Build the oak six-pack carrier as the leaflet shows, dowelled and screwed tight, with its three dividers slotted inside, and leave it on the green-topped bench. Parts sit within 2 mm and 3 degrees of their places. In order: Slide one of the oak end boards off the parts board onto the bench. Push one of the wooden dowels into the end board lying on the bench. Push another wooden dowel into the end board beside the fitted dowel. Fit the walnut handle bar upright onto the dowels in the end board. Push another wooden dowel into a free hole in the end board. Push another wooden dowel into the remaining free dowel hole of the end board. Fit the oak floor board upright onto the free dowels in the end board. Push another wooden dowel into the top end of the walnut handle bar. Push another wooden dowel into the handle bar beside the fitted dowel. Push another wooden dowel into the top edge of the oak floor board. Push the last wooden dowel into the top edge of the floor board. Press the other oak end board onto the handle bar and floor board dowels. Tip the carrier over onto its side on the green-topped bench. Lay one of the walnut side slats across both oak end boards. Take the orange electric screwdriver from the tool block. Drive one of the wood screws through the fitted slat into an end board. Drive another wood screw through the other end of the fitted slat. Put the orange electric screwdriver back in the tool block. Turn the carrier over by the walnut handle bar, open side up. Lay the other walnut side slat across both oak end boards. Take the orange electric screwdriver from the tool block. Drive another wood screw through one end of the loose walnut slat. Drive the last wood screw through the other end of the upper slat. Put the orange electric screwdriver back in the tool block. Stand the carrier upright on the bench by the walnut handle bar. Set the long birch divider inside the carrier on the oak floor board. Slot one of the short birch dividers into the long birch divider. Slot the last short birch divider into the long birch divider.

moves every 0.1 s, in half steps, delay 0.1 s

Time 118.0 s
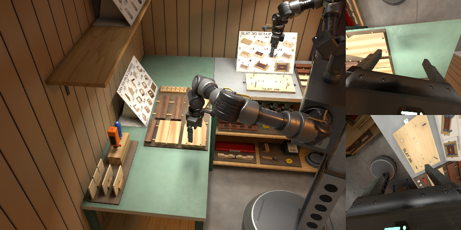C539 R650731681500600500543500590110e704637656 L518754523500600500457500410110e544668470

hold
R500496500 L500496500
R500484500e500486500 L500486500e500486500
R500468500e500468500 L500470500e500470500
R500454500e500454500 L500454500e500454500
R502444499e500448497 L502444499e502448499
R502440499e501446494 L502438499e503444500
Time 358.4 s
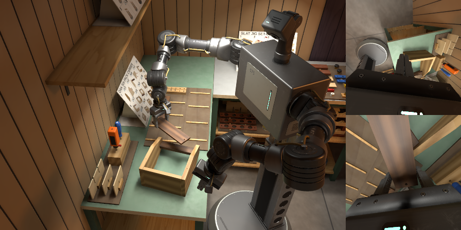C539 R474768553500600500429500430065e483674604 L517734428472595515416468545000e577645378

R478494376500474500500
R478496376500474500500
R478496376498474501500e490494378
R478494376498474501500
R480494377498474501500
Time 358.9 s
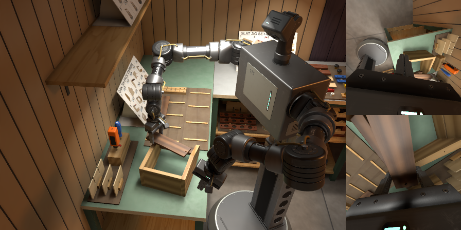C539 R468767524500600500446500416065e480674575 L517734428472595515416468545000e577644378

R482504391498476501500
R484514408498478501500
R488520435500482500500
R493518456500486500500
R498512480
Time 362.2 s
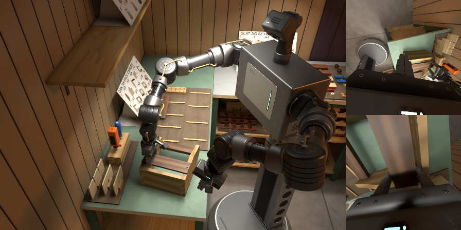C539 R465775499500600500467500405065e484679551 L517734428472595515416468545000e577644378

hold
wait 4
R500500500
hold
hold
hold
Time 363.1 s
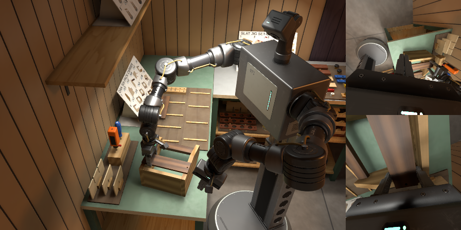C539 R465775499501600500468500405065e484679551 L517734428472595515416468545000e577644378

hold
hold
hold
hold
R500500500500500500514
hold
R500502500
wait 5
R501498502
R501486502
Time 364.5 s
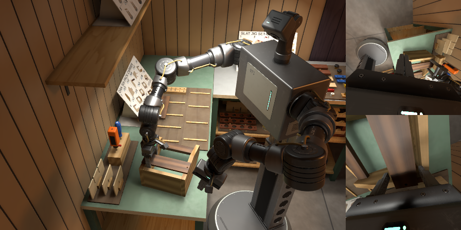C539 R465775499501600500468500405079e484680551 L517734428472595515416468545000e577644378

R500470500
R500460500
R500464500500502500484
R496476505498510501500
R491488509497524502500
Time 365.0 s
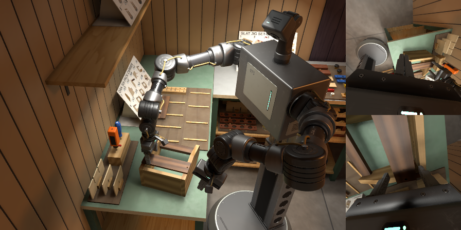C539 R464768500500600500466500406074e483675553 L517734428472595515416468545000e577644378

R483494517495546503500
R477494523493566505500
R472492527492576506500e490504541
R471492528492580506500e493492539
R469492529490582507500e492496540
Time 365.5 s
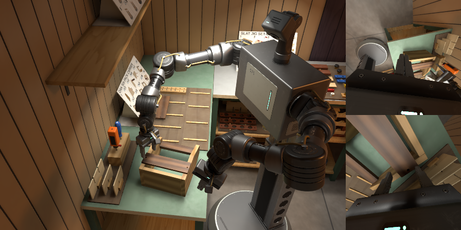C539 R460767504496600496428494431063e482676559 L517734428472595515416468545000e577644378

R471492528490582507500e494504541
R470490531490584507500e494506536
R470490531492584506500e497508531
R470492531492584506500e498510526
R470492531492582506500e499510523
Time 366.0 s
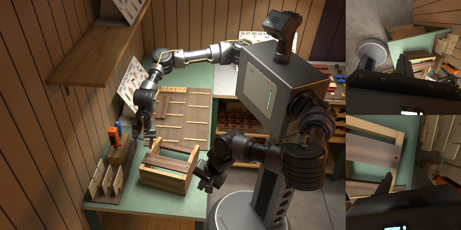C539 R452765511487599495401486493063e480676568 L517734428472595515416468545000e577644378

R469490529491580509500e499490516
R469494532491580509500e498494511
R465494530490578507500e500496510
R463496531487576506500
R461498528487574506500e500498507
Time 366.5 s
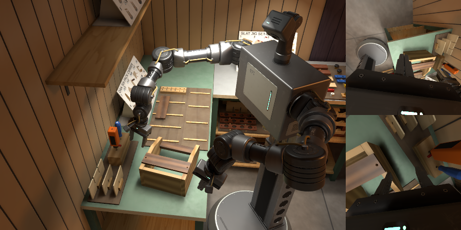C539 R445763518479598499420483557063e480677572 L517734428472595515416468545000e577645378

R459502529487572506500e500498503
R457500526486568508500e498502501
R455502527486566508500e500512507
R454504525486562508500e501516504
R452506526486560508500e501516502
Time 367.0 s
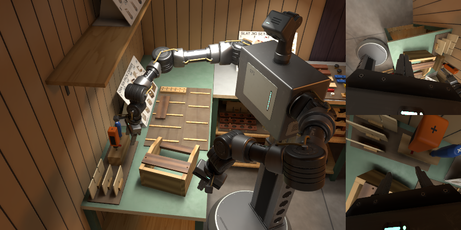C539 R433763526473596502470489595063e480678574 L517734428472595515416468545000e577645378

R451506525484558509500e501514502
R452506522487556509500
R461506518489544508500
R474504511492530506500
R486500508495516503500
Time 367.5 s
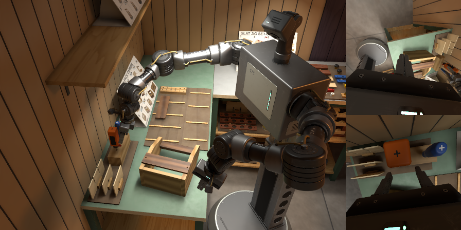C539 R424765530469595504509498600063e480681573 L517734428472595515416468545000e577644378

hold
hold
hold
hold
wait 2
R493504500
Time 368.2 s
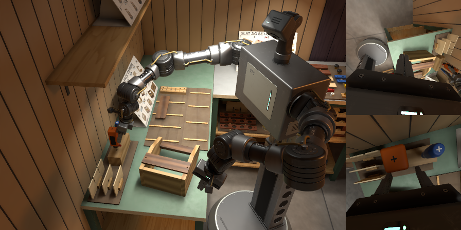C539 R422765531468595505514500599063e480682573 L517734428472595515416468545000e577644378

R484506502
R474512501
R470514502500502500500
R467516501
R468512500
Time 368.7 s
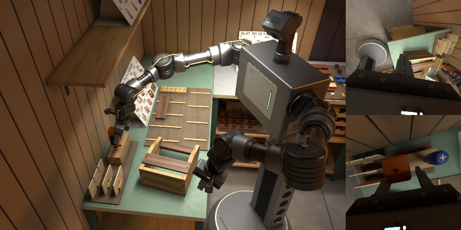C539 R417768531469595505515500599063e481684566 L517734428472595515416468545000e577644378

R471510501
R477510502
R486506500
hold
hold
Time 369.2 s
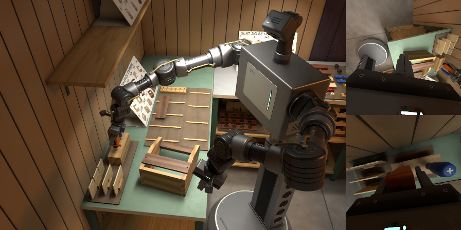C539 R412770531469595505515500599063e483686559 L517734428472595515416468545000e577644378

R501500502500500500460
R501500502500500500460
R500500500500500500460
hold
R500500500500500500460
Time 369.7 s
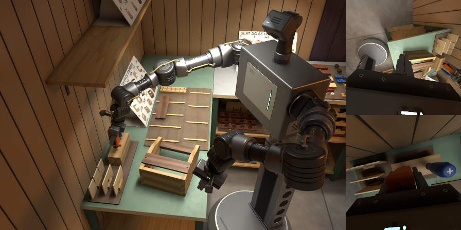C539 R412770531469595505515500599042e483686559 L517734428472595515416468545000e577644378

R500500500500500500490
R500500500500500500490
R500500500500500500490
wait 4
R500484500
R500466500
R500444500
R503432500
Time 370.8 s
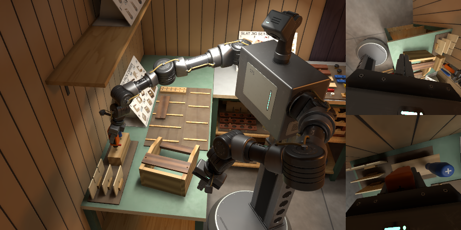C539 R412766531469595505514500599042e482683561 L517734428472595515416468545000e577644378

R503424500
R507426500
R526432506
R553444509499498498500
R583454520499494498500
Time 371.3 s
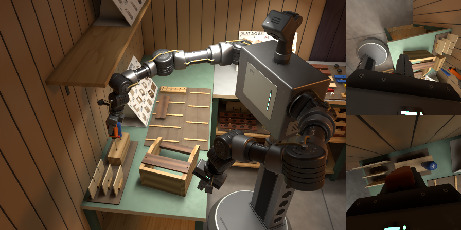C539 R413751531469595505515500599042e481675566 L517734427472595515416468545000e577644378

R603462528499492498500e499466606 Le500500500
R608472546500492500500e505450604
R605482563500494497500e513438601
R587494585500494497500e521446610
R565502603500494497500e527454608
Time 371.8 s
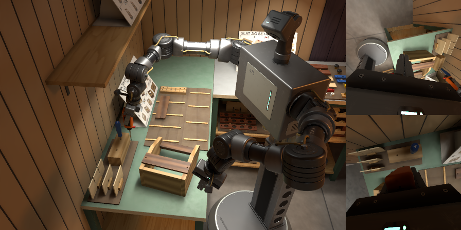C539 R435743539468595503509500600042e481665591 L517734428472595515416468545000e577645378

R547510616e535470615
R539514622500496497500e540490616
R536514621e546508617
R537512618499496498500e553512614
R536510617
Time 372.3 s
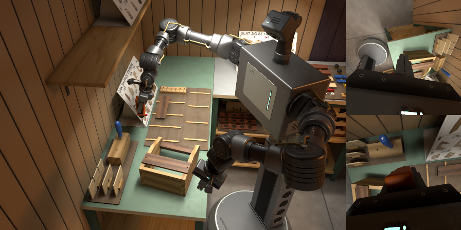C539 R448745569469595502505500600042e492660623 L517734428472595515416468545000e577644378

R536510617500496500500
R535510615
R537512616502496499500
R538512613
R538512610500496500500
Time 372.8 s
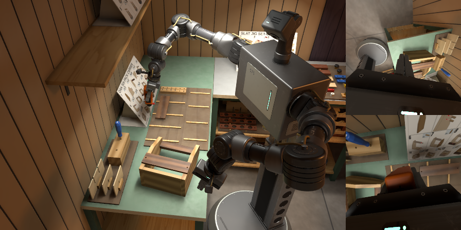C539 R456748597469595500502500600042e510666648 L517734428472595515416468545000e577644378

R541510606
R543510602500498500500
R543510599500498500500
R544512597
R544512594500498500500
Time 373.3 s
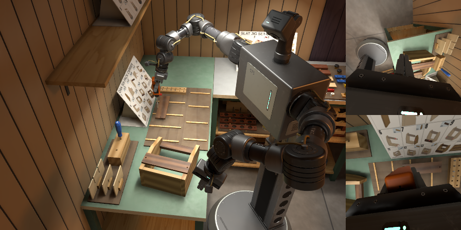C539 R465751619469595500500500600042e528672661 L517734428472595515416468545000e577644378

R546512593
R546512590
R548512589502498499500e583526524
R547510587e580528520
R547512587
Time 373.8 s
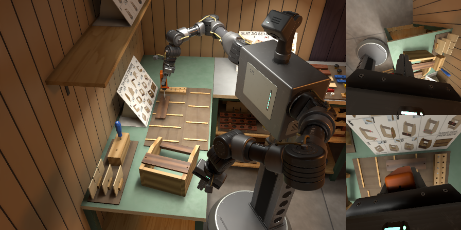C539 R475755642469595499498500600042e549678670 L517734428472595515416468545000e577644378

R548512586
R548512586501498502500
R548512586
R546510583e558514503
R536508568500500500500
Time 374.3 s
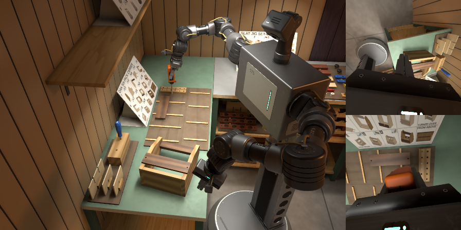C539 R488758665469595499497500600042e570683673 L517734428472595515416468545000e577644378

R527506549
R513502525
hold
hold
hold
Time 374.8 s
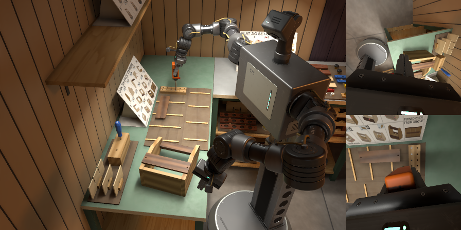C539 R492760674469595499497500600042e573684673 L517734428472595515416468545000e577644378

hold
hold
hold
R500500507
R497502517
R495506528
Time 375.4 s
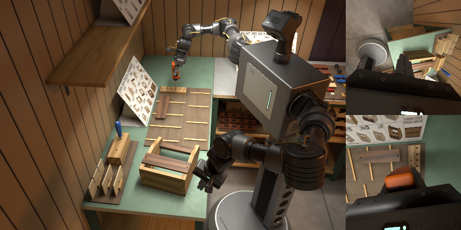C539 R492760674469595499497500600042e573684673 L517734428472595515416468545000e577644378

R494508533
R496510532
R497506527
R498502514
hold
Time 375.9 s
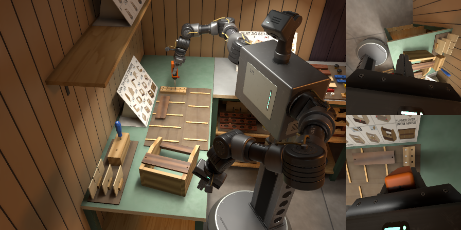C539 R491762682469595499497500600042e571683673 L517734428472595515416468545000e577644378

hold
R502496499
hold
hold
R502500499
R502504499
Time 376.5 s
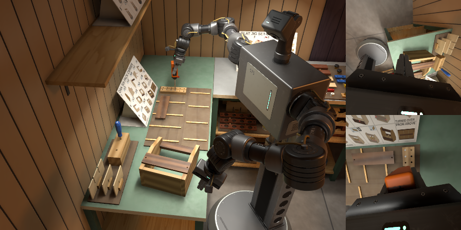C539 R491762682469595499497500600042e571683673 L517734428472595515416468545000e577644378

R502508499
R500508500
R500508500
R500510500500498500500
hold
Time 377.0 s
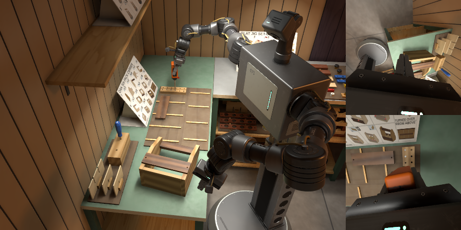C539 R491764681468595499496500600042e571683673 L517734427472595515416468545000e577644378

hold
hold
hold
hold
hold
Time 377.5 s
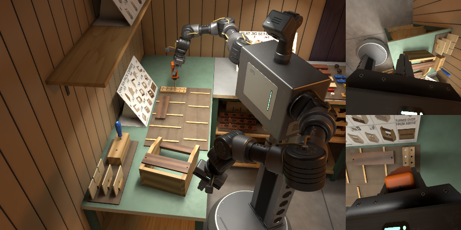C539 R491764681468595499496499600042e571683673 L517734427472595515416468545000e577644378

R503498500
R503484500
R500468500e503498500
R500454500e503498500
R502454499
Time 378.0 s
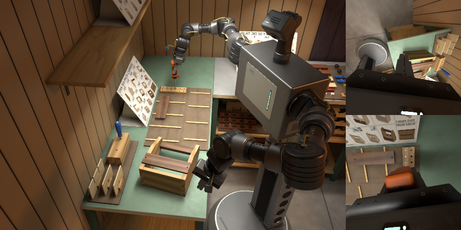C539 R491759682469595499496500600042e571683673 L517734428472595515416469545000e577644378

R503462498
R500478497
hold
hold
hold
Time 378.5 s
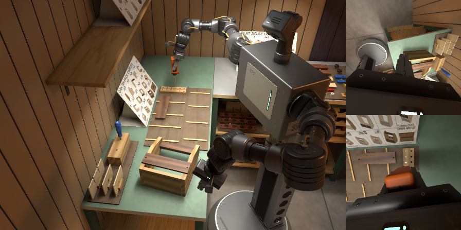C539 R491754681469595499496500600042e572682673 L517734428472595515416468545000e577644378

hold
hold
R502496499
hold
hold
R494496485500494500500
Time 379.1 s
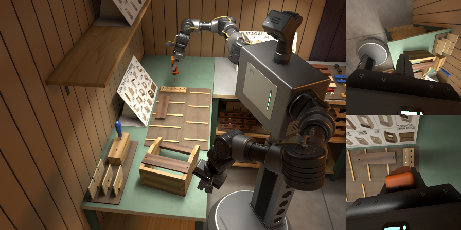C539 R491754681469595499496500600042e572682673 L517734428472595515416468545000e577644378

R486494463500488500500
R473490431500476500500
R463488406500466500500
R456486389500458500500
R457486386500456500500
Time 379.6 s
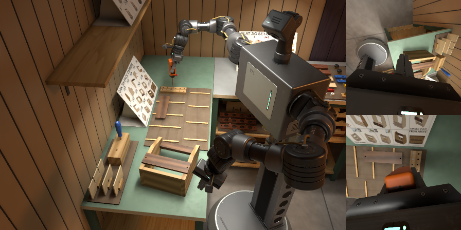C539 R486753670469595494482500598042e567681673 L517734428472595515416468545000e577644378

R457486386500456500500e440492491
R457486383500458500500e428492487
R459484382500458500500
R461482383500460500500
R466480379498460501500
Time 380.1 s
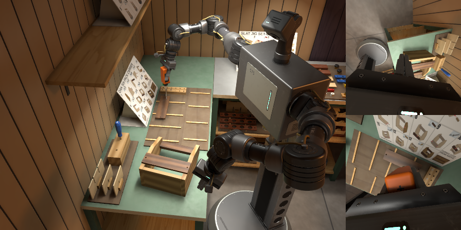C539 R476751643473595485449500586042e552678670 L517734428472595515416468545000e577644378

R471478376498464501500
R480476377500468500500
R487472377500472500500
R494470377500476500500
R500468378500480500500
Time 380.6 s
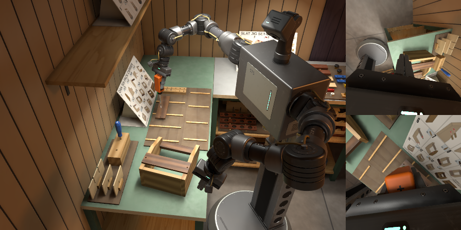C539 R469746611479595477425500566042e530672662 L517734428472595515416468545000e577644378

R506466376500484500500e428470453
R510464378499486498500
R514462380498488501500
R515464379500488500500
R515464379500488500500
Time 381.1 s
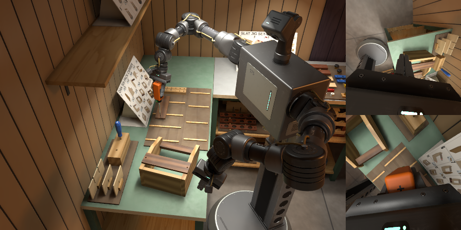C539 R470739584482595475418500557042e515666652 L517734428472595515416468545000e577645378

R514464380499488498500
R515464379497488500500
R517466378498490501500e435462404
R524470381500490500500e440460401
R529472382500490500500e446460396
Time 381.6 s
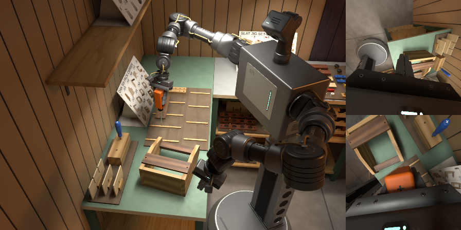C539 R474730552485595473413500548042e495656627 L517734428472595515416468545000e577644378

R537478383500492500500e452466394
R546482384
R556488389500496500500
R563492392
R567496397
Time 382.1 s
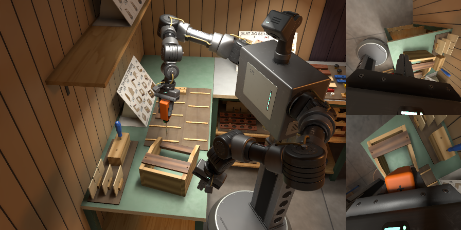C539 R485726525486595473410500544042e485650600 L517734428472595515416468545000e577644378

R569500397e488478372
R571500396e495478369
R571500396e505482364
R563502399498500501500e511490373
R554506406e515496386
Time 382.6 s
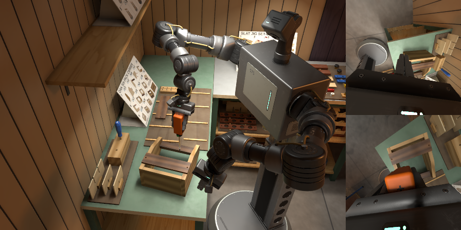C539 R501727499487595472410500544042e484646568 L517734428472595515416468545000e577644378

R527510427e514504416
R505512452
R493508480
hold
R498498501
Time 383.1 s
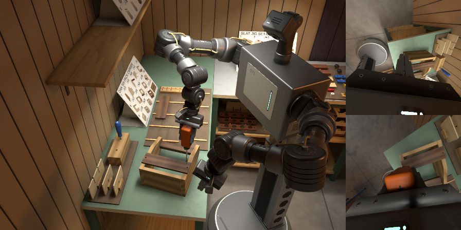C539 R505729486486595472410500544042e486647556 L517734427472595515416468545000e577644378

hold
hold
hold
R501498502
hold
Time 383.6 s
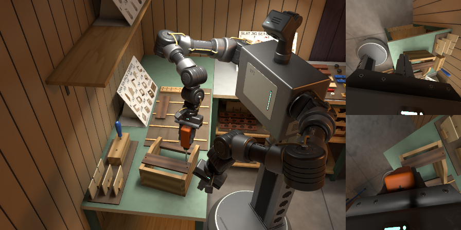C539 R505729486486595472410500544042e486647556 L517734427472595515416468545000e577644378

hold
hold
hold
R503500493
R504500488
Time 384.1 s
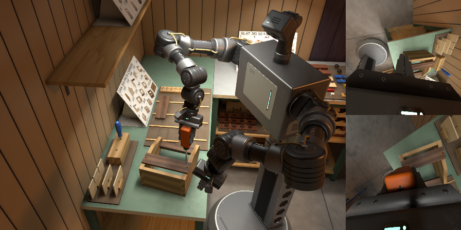C539 R505729486486595472410500544042e486648556 L517734428472595515416468545000e577644378

R504502485
R502502486
R503500490
R502498496
hold
